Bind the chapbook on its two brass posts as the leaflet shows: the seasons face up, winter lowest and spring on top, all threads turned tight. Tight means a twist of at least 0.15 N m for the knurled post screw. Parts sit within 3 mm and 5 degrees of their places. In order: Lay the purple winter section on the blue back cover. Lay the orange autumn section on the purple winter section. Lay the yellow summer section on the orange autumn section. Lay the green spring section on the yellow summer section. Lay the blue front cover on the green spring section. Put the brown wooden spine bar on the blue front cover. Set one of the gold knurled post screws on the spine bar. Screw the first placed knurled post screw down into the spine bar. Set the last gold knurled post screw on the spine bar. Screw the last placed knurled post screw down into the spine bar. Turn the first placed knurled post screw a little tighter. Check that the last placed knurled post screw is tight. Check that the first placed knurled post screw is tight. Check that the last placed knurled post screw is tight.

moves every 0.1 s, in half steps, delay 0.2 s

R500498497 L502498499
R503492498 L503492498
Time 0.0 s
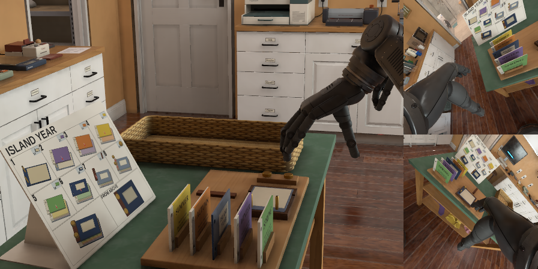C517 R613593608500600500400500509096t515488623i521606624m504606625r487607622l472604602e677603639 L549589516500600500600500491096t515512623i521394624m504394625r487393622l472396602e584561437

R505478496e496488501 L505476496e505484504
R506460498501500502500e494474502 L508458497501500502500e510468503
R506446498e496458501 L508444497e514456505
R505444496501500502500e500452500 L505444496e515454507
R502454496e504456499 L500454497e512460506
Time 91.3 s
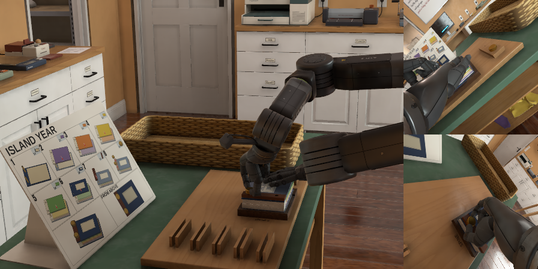C517 R524646608500600500484500599011t517529606i518564608m506545563r490544556l478542550e568581648 L558659625475596513584529455030t555396575i526357597m505346602r482355597l461379588e556600538

Rt501508496i502489495
R504498498500500500500t500504498i501493497
Ri501492497
Rt500506497i502491496
R502500498500496500500t500503499i501494498
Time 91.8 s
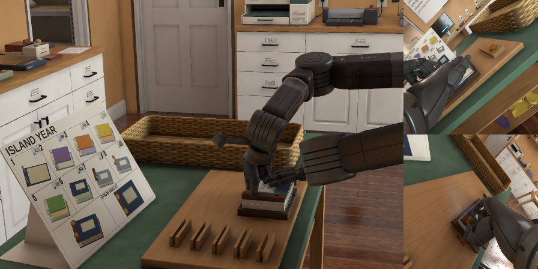C517 R524646608500600500490500599011t518529606i517564608m506545563r490544556l478542550e568581646 L558659625474596513584529455030t555396575i526357597m505347602r482355597l461379588e556600538

R502500498500490500500t500501500i500499500
R502498498500470500500t500499500i500501500e503474516 Lm499506506
R500498500500432500500t500498500i500502500e509452535
R500498500500398500500t499497500i500502499
R502498500500384500500t499497500i499502499 Lm499506507
R502498500500382500500t499496500i499505500m500499503r500498502l501499502
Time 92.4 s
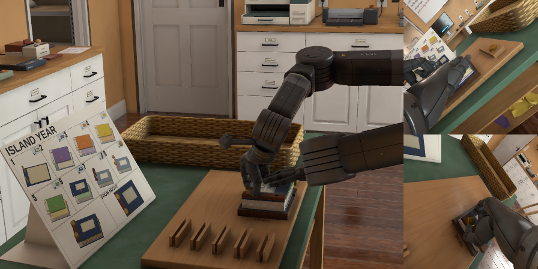C517 R524646608500600500468500595013t518528607i518566609m506545563r490544556l478542550e568576650 L558659625475596513584529455030t555396575i526357597m505347602r482355597l461379588e556600538

R500498500500382500500m500498507r500499504l500499503
R500496500500382500500i500502500m500498507r500498507l501498506e553480584
R500496498498382502500m500499507r500500504l500500504
R500496498498388502500m500500505r500500502l500500502e549478562
R500498498498406500500r500500502l500500502
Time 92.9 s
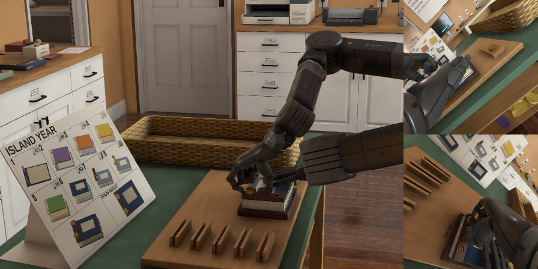C517 R524647608501600501401501512019t517523606i517571608m506543570r490541561l478540555e582569674 L558659625474596513584529455030t555396575i526357597m504347602r482355597l461379588e556600538

R498496498498422500500 Lm500506506
R498496498498430500500r500500502
R498496500498438500500m500500501r500500502l500500502
R498496498498444502500
R498496498500448502500r500499501l501500501e503530508
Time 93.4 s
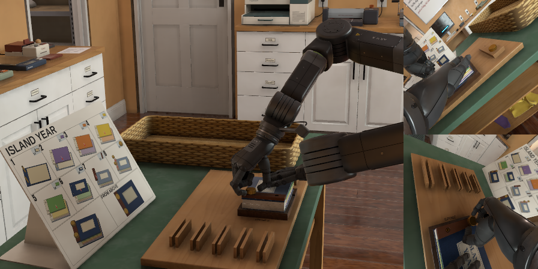C517 R524647608501600501416501446019t517523606i517570608m506543574r490542564l478540558e586565678 L558659625474596513584529455030t555396575i526357597m504347602r482355597l461379588e556600538

R500496498500448500500r500499501e507566517
R502498498500442500500l501499501e505586512
R502500498500428500500e496598496
R500496498500416500500t500501500i500499500e486590477
R502500498500402500500t500505500i500495500
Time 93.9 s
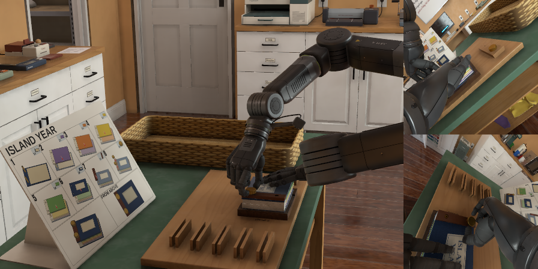C517 R524646608500600500455500410019t517523606i517570608m506543574r490541566l479539560e587578680 L558659625474596513584529455030t555396575i526357597m504347602r482355597l461379588e556600538

R502498496500392500500
R502498496500406500500i501495500
R502498496500432500500i501495500
R502498498500464500500t500497500i501495500
R502498500502488500500t500500499i500497498m500500499l500500499
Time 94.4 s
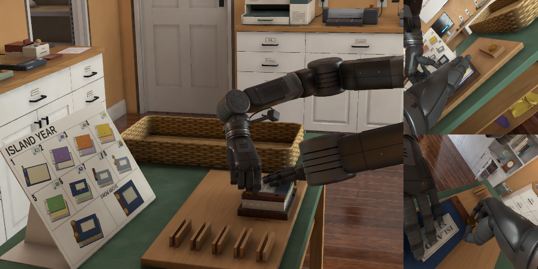C517 R524646608500600499528499404012t517527607i517566608m506543574r490540566l479539560e579588668 L558659625474596513584529455030t555396575i526357597m504347602r482355597l461379588e556600538

R502498500502512500500t500506497i501494496m500500497r500500497l500500498e505492510
R500498500502532502500t501512496i502490494l501500497
R500498500502562502500i502489494m500500497r500500497
R500498500502590500500t501512496i502487494m500500497r500500497l501501497e550490570
R502498500500600500500t501512495m500500497r500500497
